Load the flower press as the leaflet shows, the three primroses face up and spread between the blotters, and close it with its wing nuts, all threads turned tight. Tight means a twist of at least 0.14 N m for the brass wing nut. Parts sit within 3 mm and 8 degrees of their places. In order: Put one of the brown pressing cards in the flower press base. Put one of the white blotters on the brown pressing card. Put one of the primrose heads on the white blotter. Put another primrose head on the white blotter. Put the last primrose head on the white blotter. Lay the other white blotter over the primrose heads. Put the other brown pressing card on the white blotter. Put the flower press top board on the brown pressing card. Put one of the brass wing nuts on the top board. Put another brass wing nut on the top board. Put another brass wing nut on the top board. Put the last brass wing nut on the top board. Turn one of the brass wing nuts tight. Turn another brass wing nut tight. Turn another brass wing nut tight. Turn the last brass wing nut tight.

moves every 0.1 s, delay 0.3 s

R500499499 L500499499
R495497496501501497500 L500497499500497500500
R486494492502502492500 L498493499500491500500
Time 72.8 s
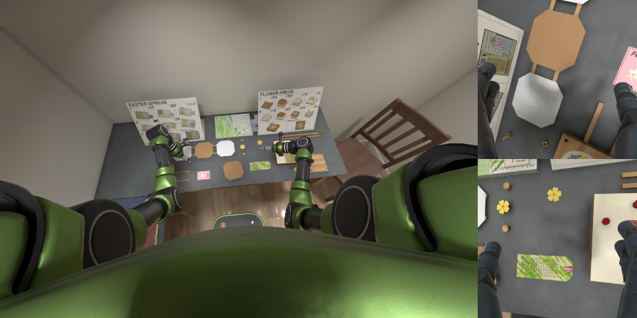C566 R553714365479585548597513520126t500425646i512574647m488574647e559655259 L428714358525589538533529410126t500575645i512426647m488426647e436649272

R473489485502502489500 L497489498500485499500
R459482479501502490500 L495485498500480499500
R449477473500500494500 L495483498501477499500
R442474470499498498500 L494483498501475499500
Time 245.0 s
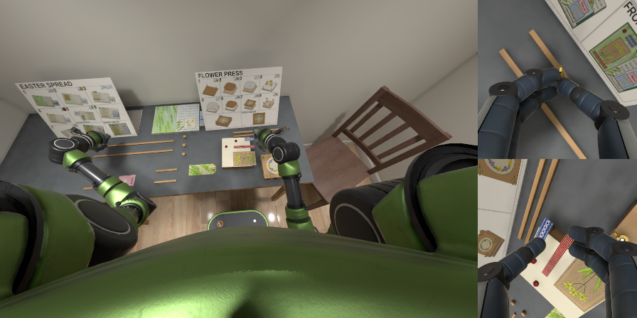C566 R528670350486588545555545430025t500478646i512520647m488520647e558653232 L333676350462585537559492580000t500508644i512494646m488494646e410645266

B486442500
B487448500
B490457500
B492465500
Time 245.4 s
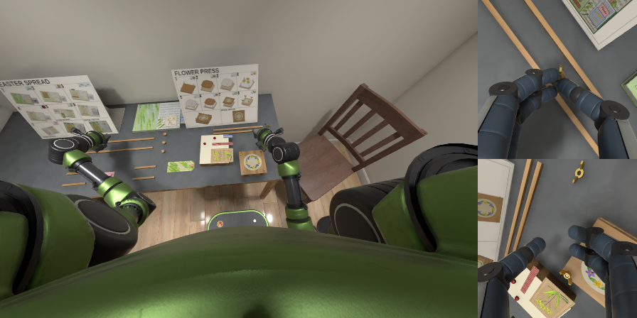C566 R527670351486588545555545430025t500478646i512520647m488520647e557653232 L333675350461585537559492581000t500508644i512494646m488494646e409645266

B494476500
B496486500
hold
hold
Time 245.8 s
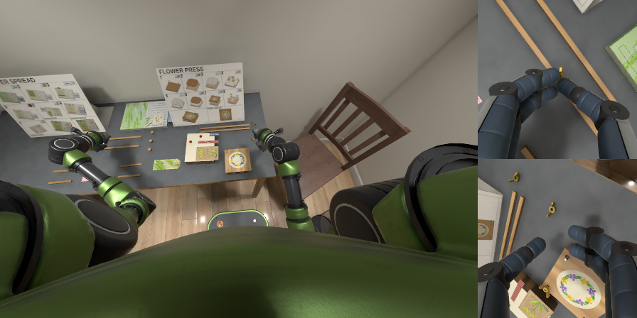C566 R527670351486588545555545430025t500478646i512520647m488520647e559653232 L332675350461585537559492581000t500508644i512494646m488494646e411645266

hold
hold
hold
hold
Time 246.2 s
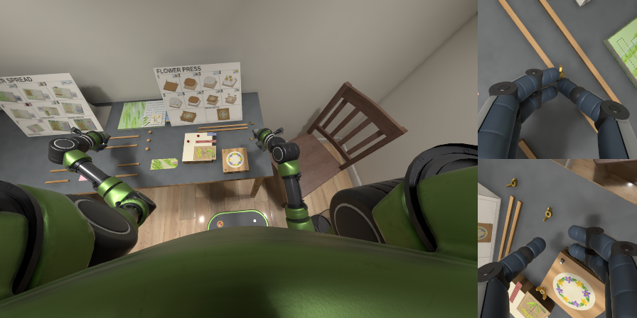C566 R528670351486588545555545430025t500478646i512520647m488520647e561653232 L333676350462585537559492581000t500508644i512494646m488494646e413645266

hold
hold
hold
hold
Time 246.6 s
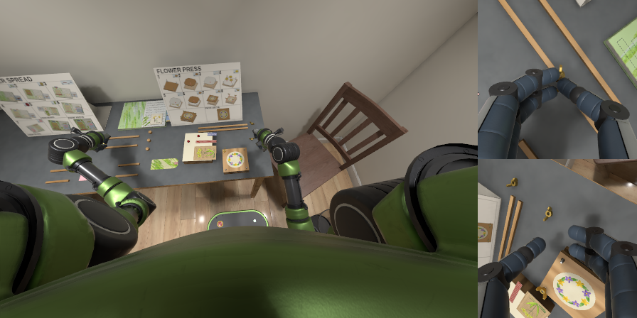C566 R527670351486588545555545430025t500478646i512520647m488520647e561653232 L333675350461585537559492581000t500508644i512494646m488494646e413645266

Lt500494498m500507497
hold
hold
R498503504 L510494497500501500500
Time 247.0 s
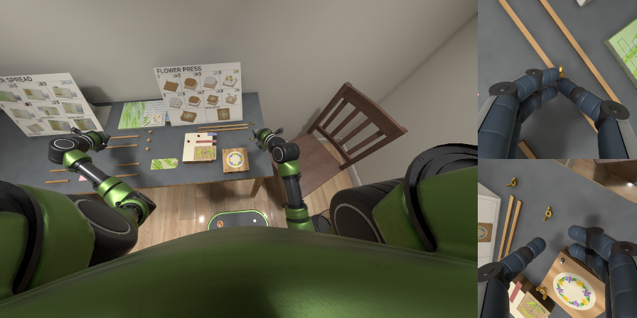C566 R528670350486588545555545430025t500478646i512520647m488520647e561653232 L333676350462585537559492581000t500508644i512494646m488494646e413645266

R496506509 L520490495500502499500
R492510517 L538488491499504499500
R490513521 L552489488499506498500
R491513520 L565491485498509498500
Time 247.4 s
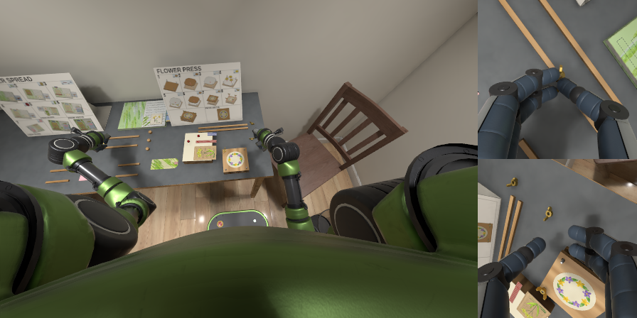C566 R527670351486588545555545430025t500478646i512520647m488520647e561653232 L334675349462585537559492580000t500508645i512494646m488494646e414645266

R492511516 L571494483498511498500
R496506510501500501500 L573496482498512497500
R498503505 L574498482498512497500
L574498481498513497500
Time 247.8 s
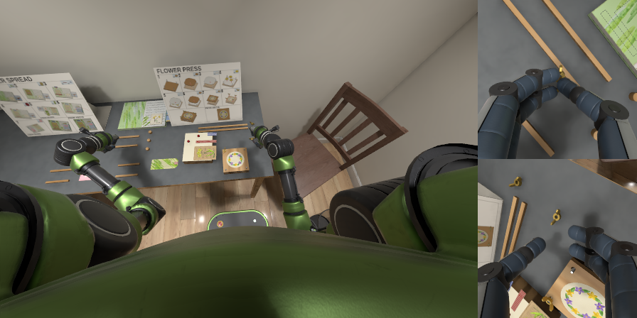C566 R524674357486588545555545430025t500478646i512520647m488520647e560654237 L349672346466586538564492576000t500508645i512494646m488494646e421649261

L575499482498513497500
L575499482499513497500
L575500482499513497500
L575499482499513497500
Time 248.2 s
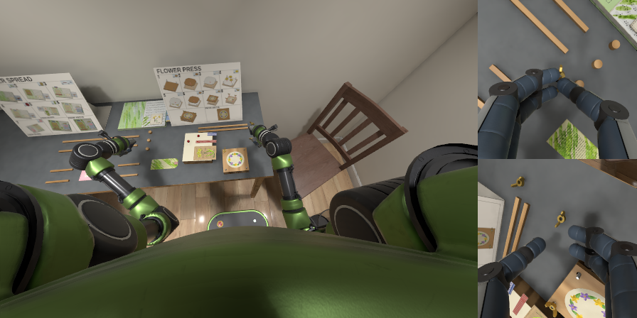C566 R523675359486588546555545430025t500478646i512520647m488520647e560654239 L372672341473587540573492568000t500508645i512494646m488494646e433653254

L575499482498513497500
L575499482498512497500
L574500482498512497500
L574500482498513497500
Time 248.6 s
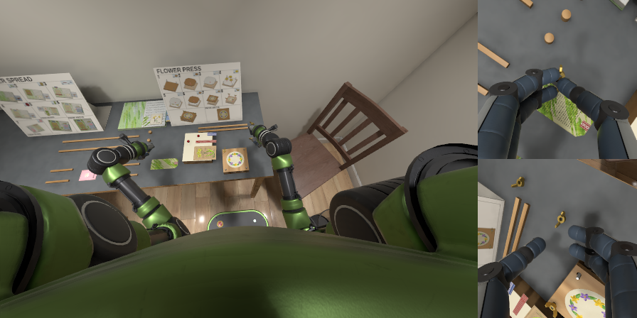C566 R523675359485588546555546430025t500478646i512520647m488520647e560654239 L395672336481589542581491557000t500508645i512494646m488494646e445655244

L574500482497514498500
R500499499 L574501482495515498500
L574502483493516498500
L573503483490517499500
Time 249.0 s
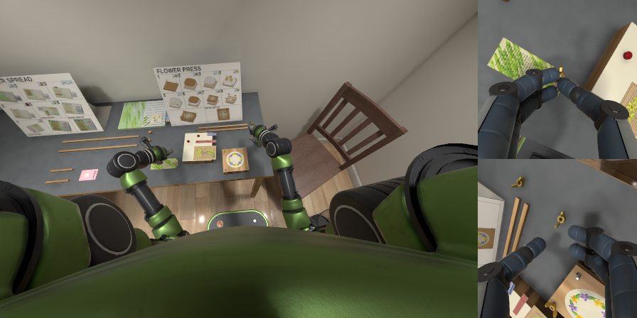C566 R523675359485588546555546430025t500478646i512520647m488520647e560654240 L418672330488590542588490546000t500508645i512494646m488494646e453654233

L572504484488518500500
L570505485486519500500
L567506485484520501500
L565506486483520501500
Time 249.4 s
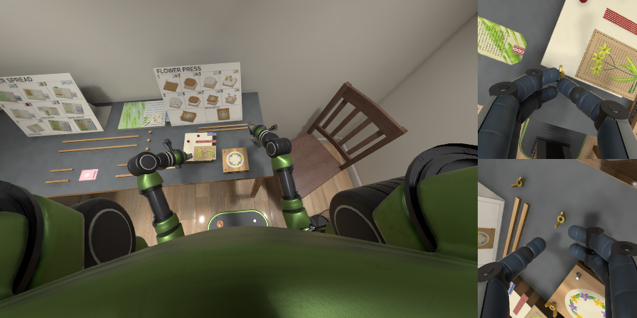C566 R523675359485588546555546430025t500478646i512520647m488520647e560654240 L441672325496593536594492532000t500508645i512494646m488494646e454653224

L564507487483520502500
L562507487483520502500
L560507488484519502500
L551505489486516501500
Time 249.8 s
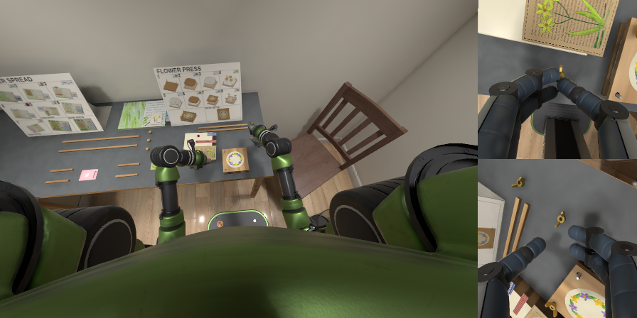C566 R523675359485588546555546430025t500478646i512520647m488520647e560654240 L462674321500598521599498513000t500508645i512494646m488494646e448654226

L540504492489512500500
L524502495493507500500
L512501497
hold
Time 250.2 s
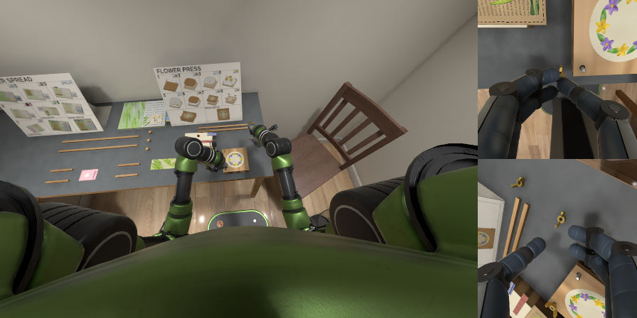C566 R523675359485588546555546430025t500478646i512520647m488520647e560654240 L479677317500600505600501494000t500508645i512494646m488494646e446655236

L502499499499501499500
L501499499
hold
hold
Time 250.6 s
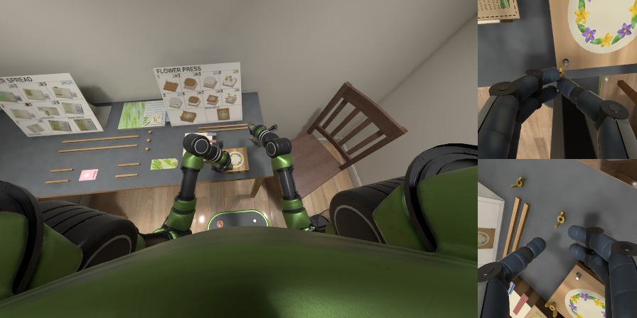C566 R523675359485588546555546430025t500478646i512520647m488520647e560654239 L484677315500600500599500489000t500508645i512494646m488494646e447655240

hold
hold
L499500500
R499499499
hold
L499500499
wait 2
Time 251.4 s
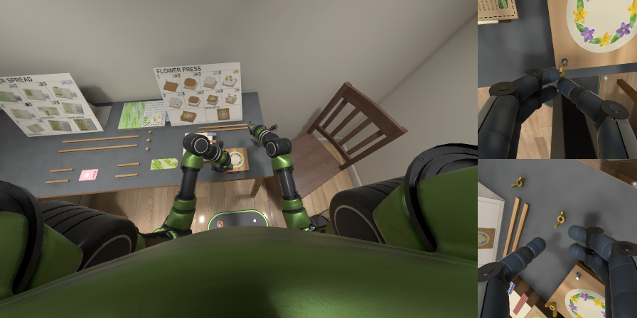C566 R523675359485588546555546430025t500478646i512520647m488520647e560654239 L484677316500600500599500489000t500508645i512494646m488494646e447655241

L503502501
L505504504501500501500
L507506505
L506506505
L505506503
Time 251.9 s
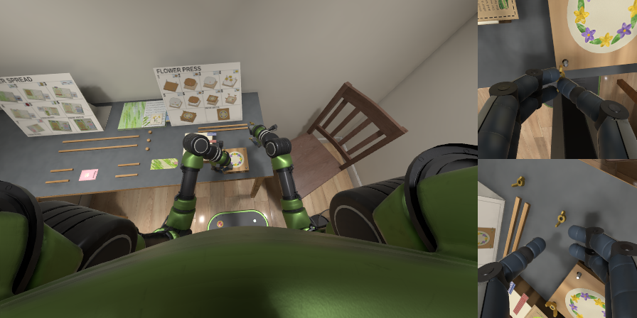C566 R523675359485588546555546430025t500478646i512520647m488520647e560654240 L484678316500600500599500489000t500508645i512494646m488494646e447655241

L502505501
L501505499
L500504499
L500503499
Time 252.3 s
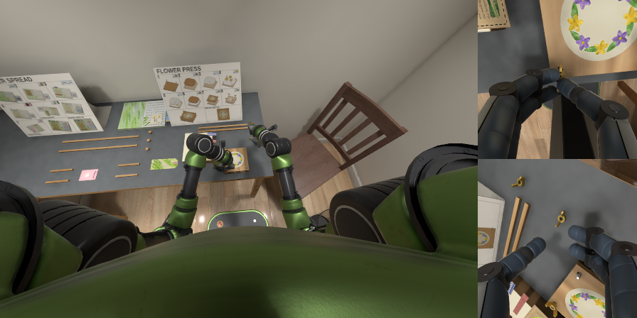C566 R523675359485588546555546430025t500478646i512520647m488520647e560654239 L486680317499600500599501489000t500508645i512494646m488494646e447655242

hold
hold
hold
L500501499
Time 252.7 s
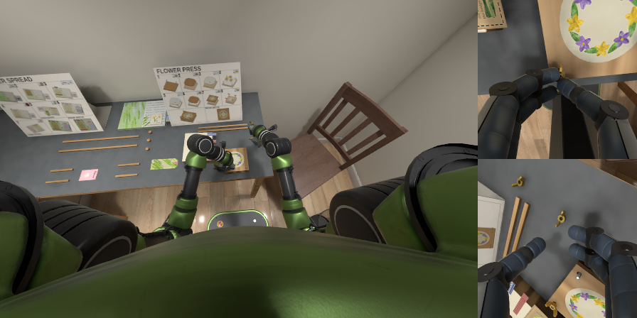C566 R523675359485588546555546430025t500478646i512520647m488520647e560654240 L486681318499600500599501489000t500508645i512494646m488494646e447655241

L500502499
L500503499
L500503499
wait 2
Lt500495498i500504499m500506498
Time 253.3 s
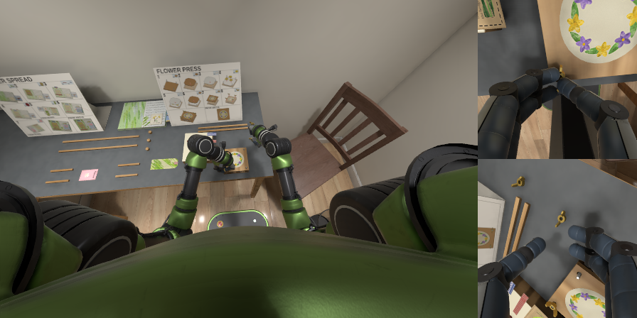C566 R523675359485588546555546430025t500478646i512520647m488520647e560654240 L486682318499600500599501489000t500508645i512494646m488494646e447655241

Lt500498499i500501499m500502499
Lt500501500i500499500m500499500
Lt500502500i500498500m500498500
Lt500504500i500496500m500497500
Lt500505500i500495500m500496500
Lt500507500i500493500m500493500
Lt500504500
hold
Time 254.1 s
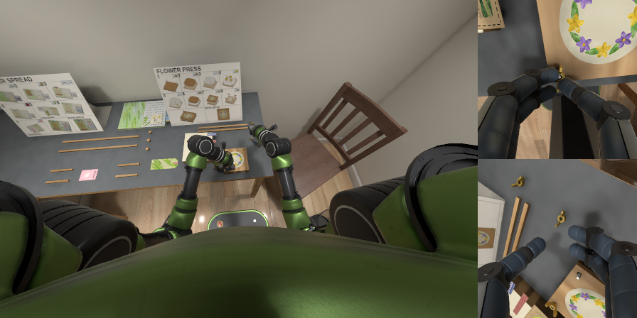C566 R523675359485588546555546430025t500478646i512520647m488520647e560654240 L486682317499600500599501489002t500511645i512492646m488492647e447655241

hold
hold
Lt500500501
hold
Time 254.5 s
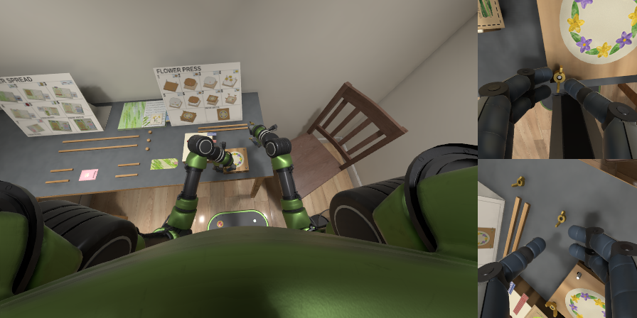C566 R523675359485588546555546430025t500478646i512520647m488520647e560654240 L486682317499600500599501489014t500516645i512485646m488485647e447655241

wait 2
R499503503495499498500 L499492500t500502500i500498501m500498500
R498507506489499496500 L497484503502499499500
R496512511483499494500 L490477511507496497500i500498500
R495514514479499493500 L483476520512492495500
R495515515477499492500 L476476526516490493500
R495515515476498492500 L473476530518488492500
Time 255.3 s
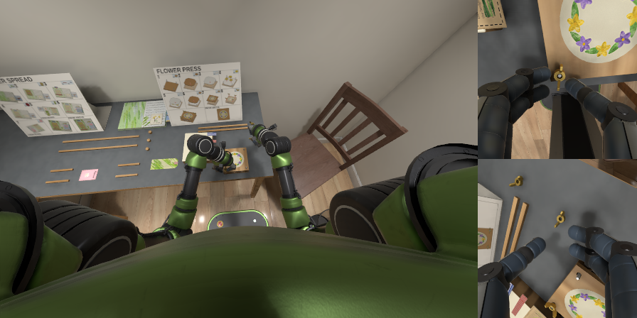C566 R523676360486590542556542429025t500478646i512520647m488520647e559655242 L486681318500600501599500489017t500518646i512484647m488484647e447655242

R495516513477498492500 L470474534518488493500
R496516512480499493500 L469473537518487494500
R497516509485499495500 L468472538518487495500
R498515505490500497500 L469473537518488496500
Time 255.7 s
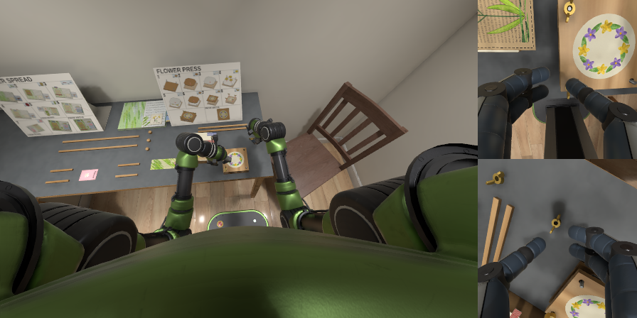C566 R521681364493598520560520422025t500478646i512520647m488520647e555655258 L480673325505599515600495498018t500518646i512483646m488483647e447655240

R499515502 L474477531515490497500
R500514500498500499500 L480482523512493498500
R500511499 L488489514508495498500
hold
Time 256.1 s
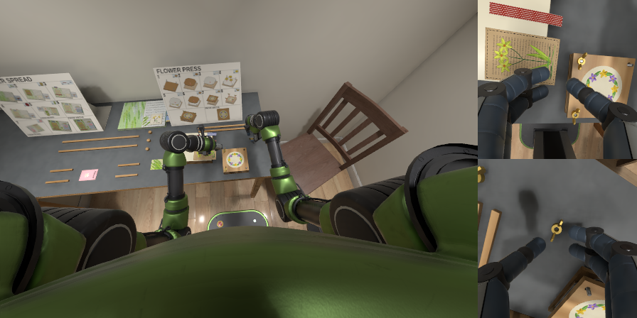C566 R520687367499600502561502421025t500478646i512520647m488520647e552653270 L471665337509594534599488509018t500518646i512483646m488483647e447655240

L498498502502499500500
hold
hold
Rt500505500i500495500m500495500
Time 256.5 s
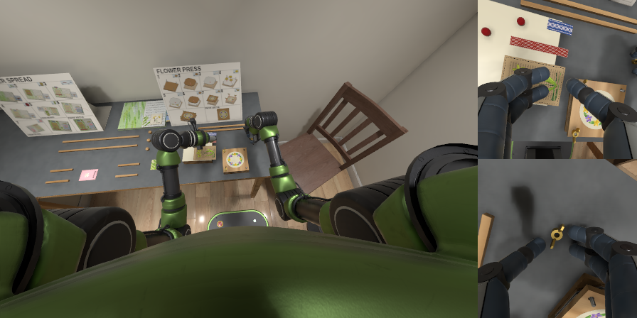C566 R520690367500600500561500421025t500478646i512520647m488520647e552652271 L465661344508589544598484514018t500518646i512483646m488483647e447655241

Ri500494500m500494500
Rt500505500i500494500m500494500
Rt500505500i500494500m500494500
Rt500505500i500494500m500494500
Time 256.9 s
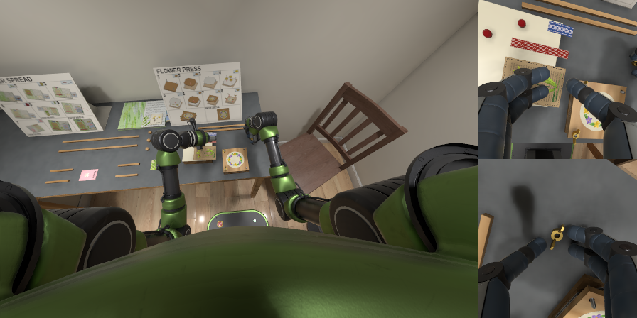C566 R520691367500600500561500421020t500480646i512518647m488518647e552653271 L465661344508589544598484514018t500518646i512483646m488483647e447655241

Rt500505500i500494500m500494500
Rt500506500i500494500m500494500
Rt500506500i500494500m500494500
Rt500506499i500498499
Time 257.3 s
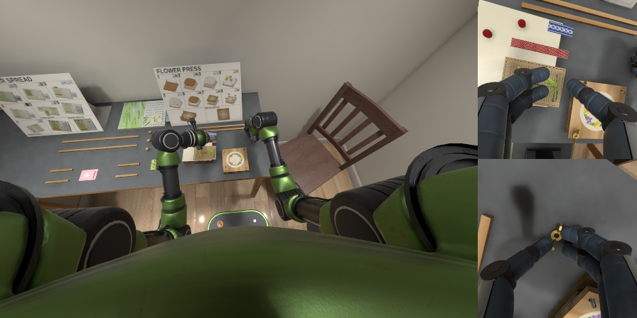C566 R520691367500600500561500421007t500486646i512511647m488511647e552653271 L465661344508589544598484514018t500518646i512483646m488483647e447655241

Rt500503498i500497498m500497498
Rt500505497i500495497m500495497
Rt500505497
Rt500507497i500494498m500493497
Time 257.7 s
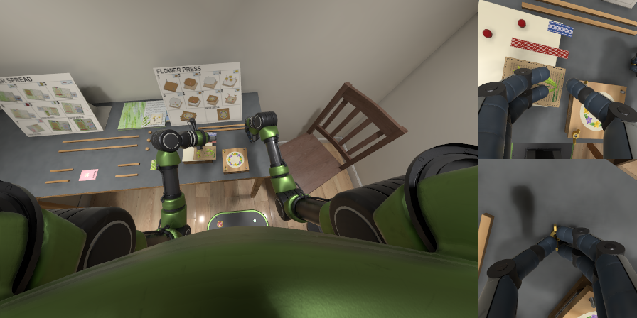C566 R520691367500600500561500421000t500491646i512508647m488507648e552653271 L465661344508589544598484514018t500518646i512483646m488483647e447655241

Rt500508497i500493498
Rt500507497i500494498
Rt500505498i500495498m500494497
hold
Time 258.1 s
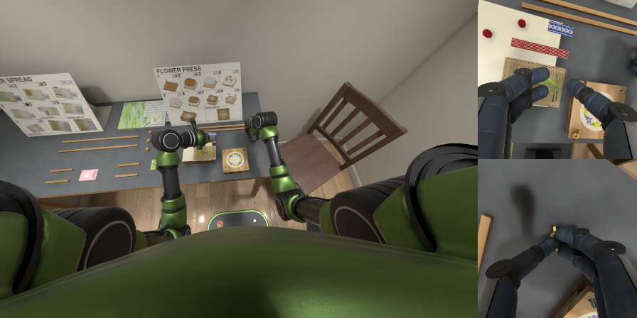C566 R520691367500600500561500421000t500491645i512506646m488506647e552653271 L465661344508589544598484514018t500518646i512483646m488483647e447655241

hold
Rm500494498
hold
hold
R500490499
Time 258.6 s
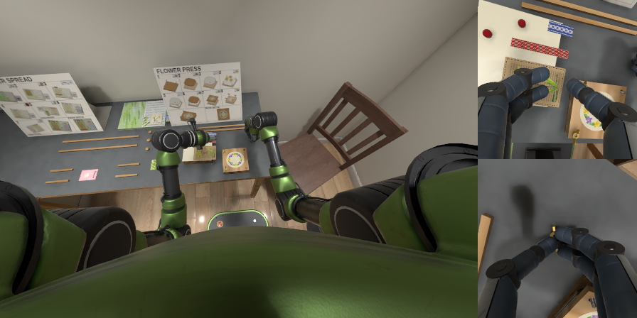C566 R520691367500600500561500421000t500491645i512506647m488506647e552653271 L465661344508589544598484514018t500518646i512483646m488483647e447655241

R500482498501499500500
R500474490505496501500
R499473480509493502500
R498475469513490503500
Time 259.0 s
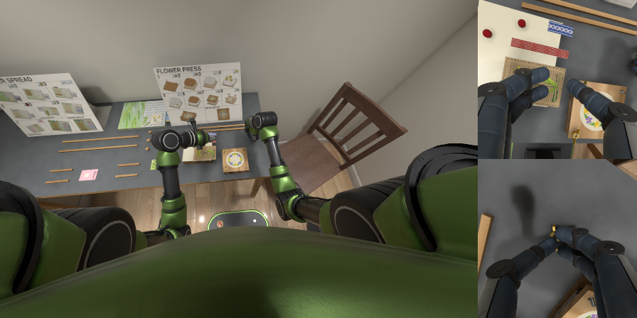C566 R520690367500600500561500421000t500491645i512506647m488506647e552653271 L465661344508589544598484514018t500518646i512483646m488483647e447655241

R496478463516487504500
R496481458517485505500
R496484455517483505500t500507498i500495498m500493497
R495486451514481503500t500507497i500494498m500492496
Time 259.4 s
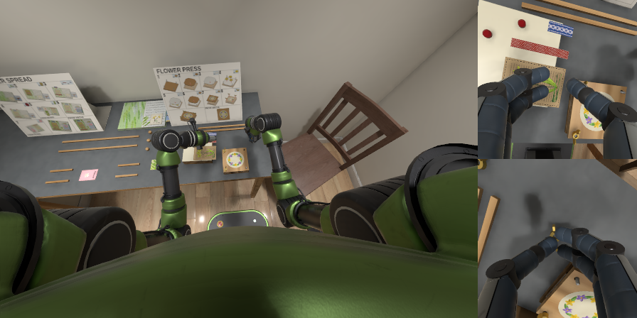C566 R520682361498600509567508426000t500491645i512506647m488506647e553654265 L465661344508589544598484514018t500518646i512483646m488483647e447655241

R495488448510480501500t500508497
R494491447503478498500
R494495448497478496500i500494497
R494499452492479494500
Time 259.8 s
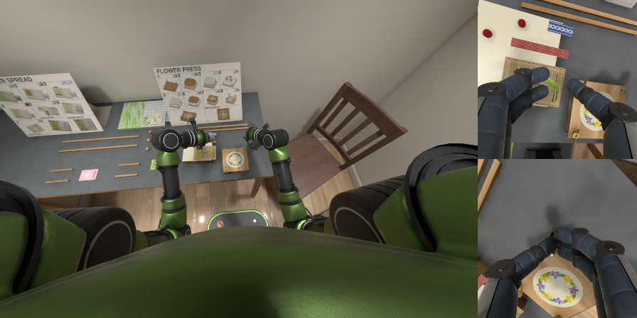C566 R518677348491596525578523442000t500492645i512506647m488506647e558655247 L465661344508589544598484514018t500518646i512483646m488483647e447655241

R494502456489480492500
R495504459486482491500
R495505462485483490500
R496504467486485491500
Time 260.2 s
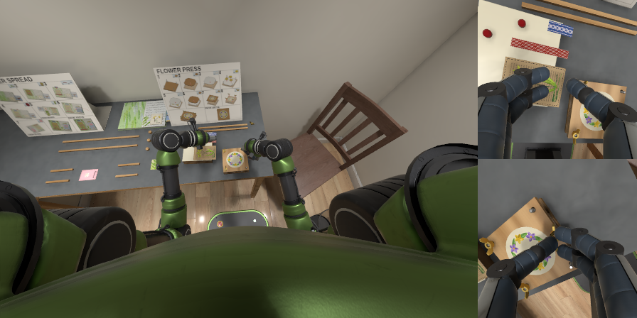C566 R516675333489597521590518461000t500492645i512506647m488506647e561654236 L465661344508589544598484514018t500518646i512483646m488483647e447655241

R496504473488487492500
R498502482
Rt500505498i500496498m500494497
hold
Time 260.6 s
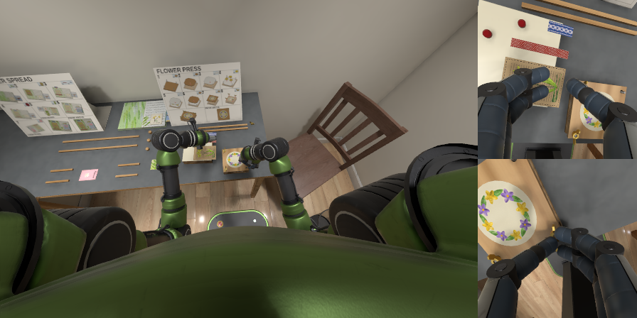C566 R515677321497600506597505476000t500492645i512506647m488506647e562654238 L465661344508589544598484514018t500518646i512483646m488483647e447655241

hold
R500500499499500500500
hold
hold
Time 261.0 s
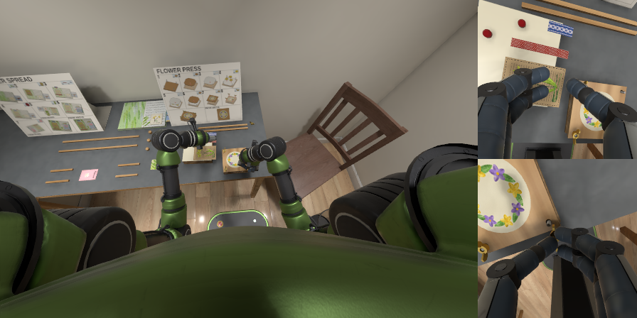C566 R514677318500600501598500481000t500492645i512506647m488506647e562654239 L465661344508589544598484514018t500518646i512483646m488483647e447655241

R498501502
R496503505
R495505507
R495506507
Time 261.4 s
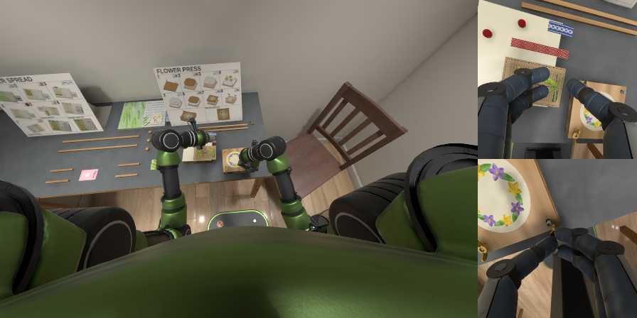C566 R514678318500600500598500481000t500492645i512506647m488506647e561654240 L465661344508589544598484514018t500518646i512483646m488483647e447655241

R497506505
R498505502
R499505500
R500504499
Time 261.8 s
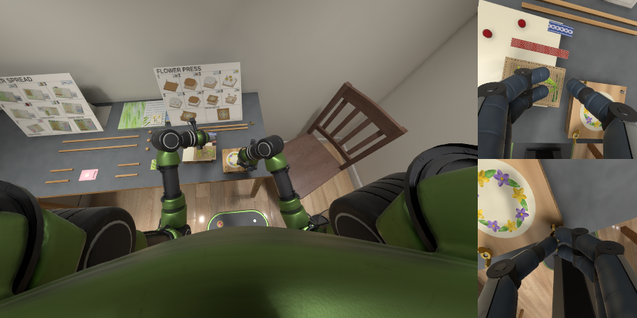C566 R513679320500600500598500481000t500492645i512506647m488506647e561654242 L465661344508589544598484514018t500518646i512483646m488483647e447655241

R500503499
hold
hold
hold
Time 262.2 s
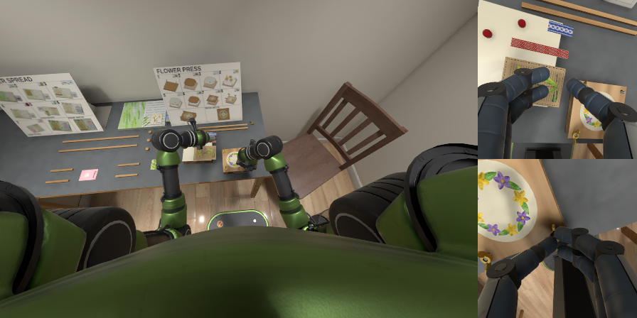C566 R513681320500600500598500481000t500492645i512506647m488506647e561654242 L465661344508589544598484514018t500518646i512483646m488483647e447655241

R500501499
R500502499
R500503499
hold
R500502499
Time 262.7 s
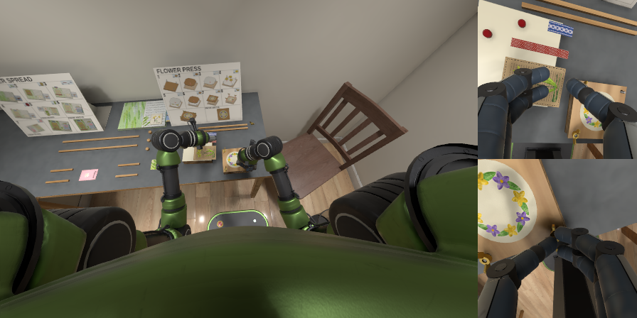C566 R513681320500600500598500481000t500492645i512506647m488506647e561654242 L465661344508589544598484514018t500518646i512483646m488483647e447655241

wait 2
Rt500504498i500497499m500495498
Rt500501500i500499500m500498500
Rt500499500i500501500m500501500
Rt500497500i500502500m500502500
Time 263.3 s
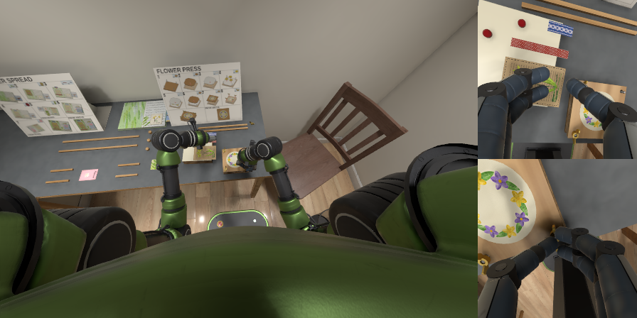C566 R513682320500600500598500481000t500492645i512506646m488507647e561654241 L465661344508589544598484514018t500518646i512483646m488483647e447655241

Rt500496500i500504500m500503499
Rt500495500i500505500m500504499
Rt500492501i500507500m500507500
Rt500493500
Rt500497500
hold
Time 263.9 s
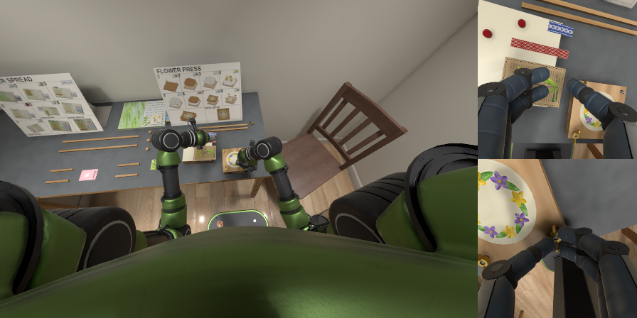C566 R513682320500600500598500481005t500487645i512510646m488510646e561654241 L465661344508589544598484514018t500518646i512483646m488483647e447655241

Rt500501500
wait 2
R502490501501500500500t500491500i500510500m500509500 L507501504500498498500
R505482503503501501500t500483500i500518500m500517500 L515504510500496496500
R513477511508505503500t500479500i500522500m500521500 L527507520500493493500
R522478519513509506500 L538509527500491491500
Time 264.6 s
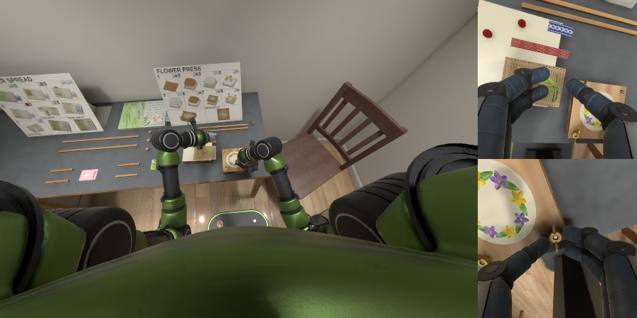C566 R513682320500600500598500481014t500483645i512515646m488515647e561654241 L465661344508589544598484514018t500518646i512483646m488483647e447655241

R530480526517513508500 L546511534500488489500
R534482529519514508500 L552511537500487487500
R537482532519515508500 L554511539500485486500
R538482534519516508500 L555511540500485486500
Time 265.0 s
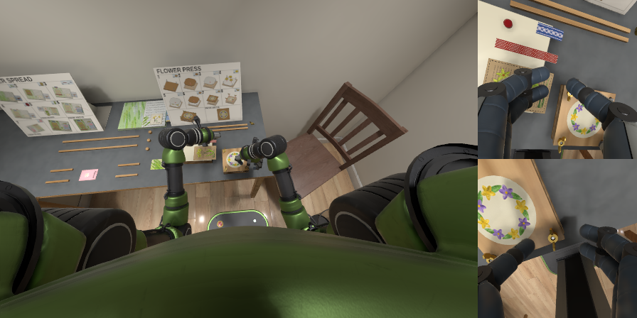C566 R515677323497600506597504478054t500463645i512535647m488534647e561654240 L472662349510589544596479520018t500518646i512483646m488483647e447655243

R542479539516517506500 L555511540499484485500
R546477542514518505500 L555511541499484485500
R548476545511518503500 L556512540499484485500
R547477544509517502500 L555513540499484486500
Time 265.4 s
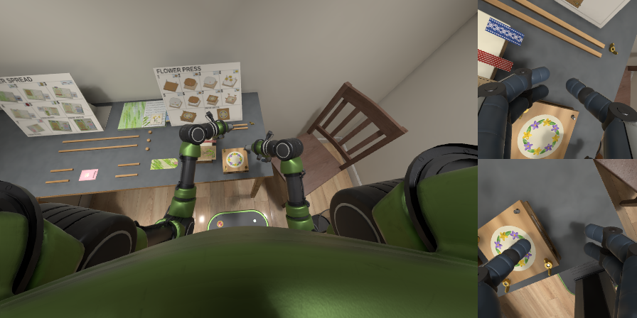C566 R526671333491596526592518465059t500461645i512538646m488537647e560653234 L487666361515588546588467534018t500518646i512483646m488483647e449654251

R539480537507514500500 L553514537499485486500
R529485528505511500500 L548515534499486487500
R518490516 L538514527500489489500
L527512519500492492500
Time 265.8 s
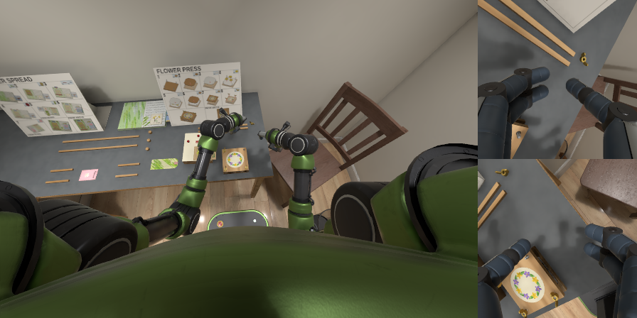C566 R540664347492591540583528452059t500461645i512538646m488537647e557654238 L504670374520586547575456549018t500518646i512483646m488483647e453653260

L516508511
hold
hold
hold
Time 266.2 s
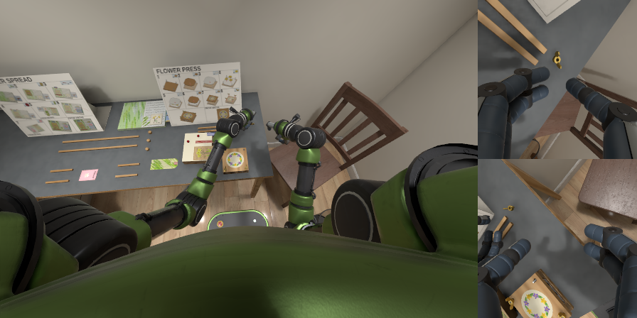C566 R548661354496590544578530445059t500461645i512538646m488537647e556655243 L517675383524584548562448559018t500518646i512483646m488483647e458650267

hold
L501502502496499502500
L502504505491499504500
L504507509485498507500
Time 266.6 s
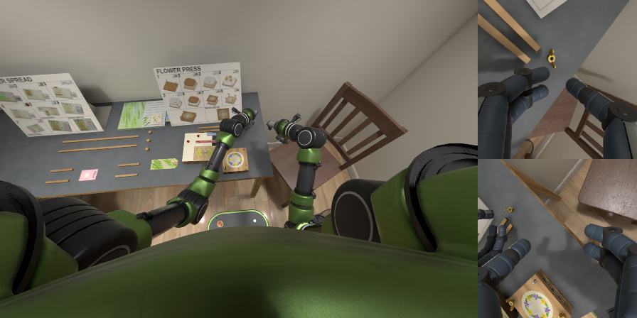C566 R548660355496590544578530445059t500461645i512538646m488537647e556655243 L520676385525583549560447560018t500518646i512483646m488483647e460650269

L505509511481498509500
L505511513479498510500
L506511513478498511500
L506511513478498511500
